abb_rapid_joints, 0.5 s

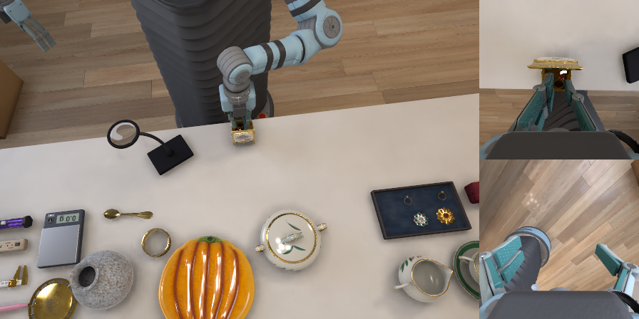R joints 31 24 82 22 -114 -3, 429 -354 100, 0 0 -100, 0 -100 0, 120. L joints -8 46 121 48 -104 69, 268 353 80, 0 0 -100, 72 -69 0, 19. Torso joints 357. Camera 601 668 844, -29 -29 -91, -63 78 -5
T_ROB_R: MoveAbsJ [30.6,23.8,82.5,22.2,-113.7,-3.3], vmax, fine, tool0;
T_ROB_R: g_MoveTo 120.0;
T_ROB_L: MoveAbsJ [-7.6,46.5,121.0,47.7,-103.7,69.0], vmax, fine, tool0;
T_ROB_L: g_MoveTo 19.1;
Set_torso [357.2];

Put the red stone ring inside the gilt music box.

T_ROB_R: MoveAbsJ [30.7,23.8,82.4,22.2,-113.6,-3.4], vmax, fine, tool0;
T_ROB_L: MoveAbsJ [-10.2,45.8,118.7,45.8,-100.0,69.5], vmax, fine, tool0;
T_ROB_L: g_MoveTo 14.6;
